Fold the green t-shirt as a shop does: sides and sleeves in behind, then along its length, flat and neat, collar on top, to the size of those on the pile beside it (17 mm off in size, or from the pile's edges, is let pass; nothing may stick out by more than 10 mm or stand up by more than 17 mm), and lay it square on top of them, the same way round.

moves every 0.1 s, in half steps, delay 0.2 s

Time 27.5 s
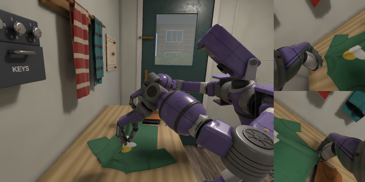C512 R501575474498600500400498508000t517548621i521555625m505554625r488550622e580546521 L492575381498600500600502492000t515460623i522447626m503448625r488449622e563548322

R536464497 L536464497t500498501i500501500
R532470497 L530470498t500497500
L516482499t502490497i499508497m501503499
R504496499 Lt502483493i498512495m501505498
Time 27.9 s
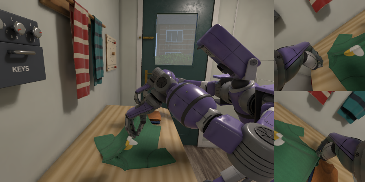C512 R509567474498600500400498508000t517548621i521555625m505554625r488550622e583543524 L500567380498600500600502492000t514460624i522448626m503450625r488449622e565545318

L500502500t503481492i498512494m501505497
Lt502488495i499508497m500503498
Lt501498499i501503499m500501500
Lt501500499i501502499m500500501
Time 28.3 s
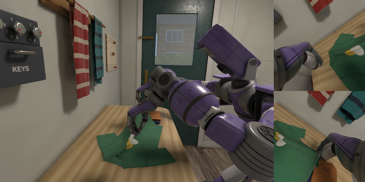C512 R510566474499600500400499508000t517548621i521555625m505554625r488550622e584542525 L502566380498600500600502492000t514456623i520449625m504451625r488449622e566544318

Lt501500499i500502499m501500500
Lm500500499
hold
hold
Lm500501500
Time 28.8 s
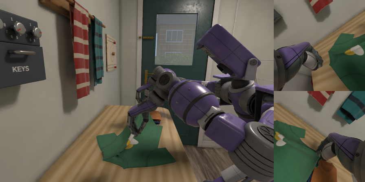C512 R510566474499600500400499508000t517548621i521555625m505554625r488550622e584542525 L502566380498600500600502492000t514459623i522449625m504450625r488449622e566544318

hold
L498500500t501499500i500501500m500499500r500499500
L496502503500502500500t500505501i500495501m500493501r499493500
L495506503500504500500t500514501i501486501m500488501r499485500
L491510506500506500500t500517501i500483501m500486500r500487500
L486514511500508500500i500486500m500489499
L480520514500510500500i499493499m500491500r500494500
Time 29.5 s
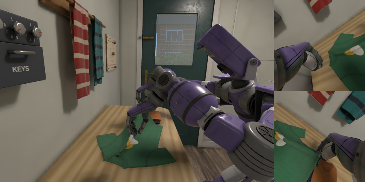C512 R510566474499600500400499508000t517548621i521555625m505554625r488550622e584542525 L501566380498600500600502490005t514464624i522444626m504444625r487442622e565544318

L475526517500514500500t501501500i499498499
L472528520500516500500
L470532523500518502500
L466536525500520502500
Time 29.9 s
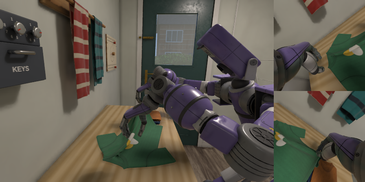C512 R510566474499600500400499508000t517548621i521555625m505554625r488550622e584542525 L497570383499600500599501483030t515476624i521430626m504431625r487432622e564546320

L463536526500520500500
L461538529500522500500
L461542529500522502500
L459544529500522502500
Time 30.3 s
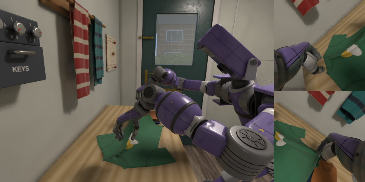C512 R510566474499600500400499508000t517548621i521555625m505554625r488550622e584542525 L490577388499600500595501469030t515475624i521430626m504431625r487431622e561549325

L459542529500524500500
L459542529500524500500
L461540529500522502500
L463538526502520502500
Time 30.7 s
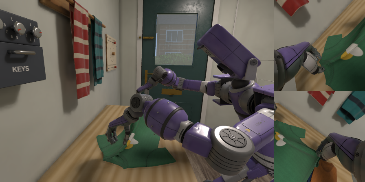C512 R510566474499600500400499508000t517548621i521555625m505554625r488550622e584542525 L481586394499600500588501453030t515475624i521430626m504431625r487431622e557553333

L463536526500520502500
L464534524500520502500
L470530523500518502500
L473528520500516500500
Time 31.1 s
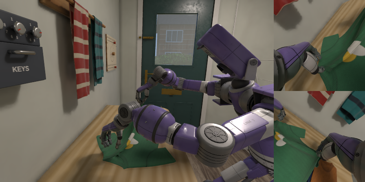C512 R510566474499600500400499508000t517548621i521555625m505554625r488550622e584542525 L473594400499600501580501440030t515475624i521430626m504431625r487431622e553556343

L477522517500512500500
L479518515500510502500
L486514509500508502500
L495512503
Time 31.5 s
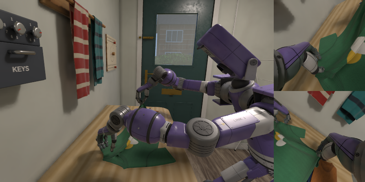C512 R510566474499600500400499508000t517548621i521555625m505554625r488550622e584542525 L467600405499600501572501431030t515475624i521430626m504431625r487431622e550556354

L498510500
L500512500
L500514500
L500514500
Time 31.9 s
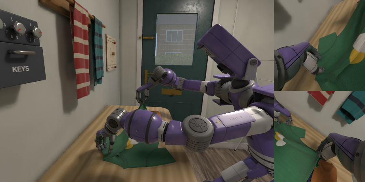C512 R510566474499600500400499508000t517548621i521555625m505554625r488550622e584542525 L465603406499600502570502428030t515475624i521430626m504431625r487431622e550556359

L500508500
L500504500
hold
hold
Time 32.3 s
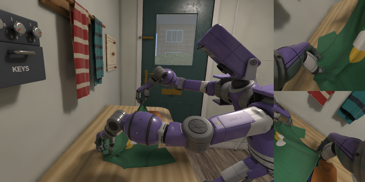C512 R510566474499600500400499508000t517548621i521555625m505554625r488550622e584542525 L465605406498600502570502428030t515476624i521430626m504431625r487431622e550557359

L502504500t500499500i500502500r500503500
L504504497t500492499i500505499m500502500r500506500
Lt502482495i500511497m500505498
L503504495t503473491i500515495m500508497
L503502495t503476491i499514496m500508498r500502500
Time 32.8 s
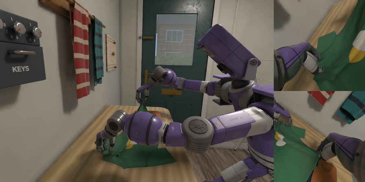C512 R510566474499600500400499508000t517548621i521555625m505554625r488550622e584542525 L466605406499600502570502428027t515474624i521432625m504431625r487433622e550557358

L503500495t501486494r500502500
L504500497t501488495i499511497m500505499r500503500
L504500497t502487495i500512496m501505499r500504500
Lt502489495r500504500
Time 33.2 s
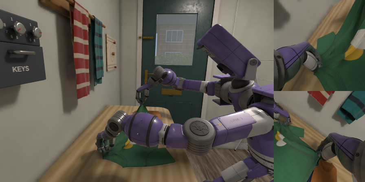C512 R510566474499600500400499508000t517548621i521555625m505554625r488550622e584542525 L466606405499600502570502428001t516455619i520441624m504439623r487437622e550558357

Lt501491497i500510497r500504500
L500502500t500495499i500508498m500503500
Lt500498500i500506499m500502500
Lt499501501i500505499r500501500
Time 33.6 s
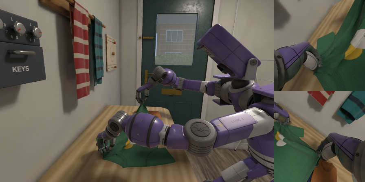C512 R510566474499600500400499508000t517548621i521555625m505554625r488550622e584542525 L467606404499600502570502428000t517456620i521441624m505440624r487443622e550558356

Lt499502501i500503499m500501500r500502500
Lt499504501
Lt499504501i500501500
Lt499504501m499500500
Li500499501
Lt500503501
hold
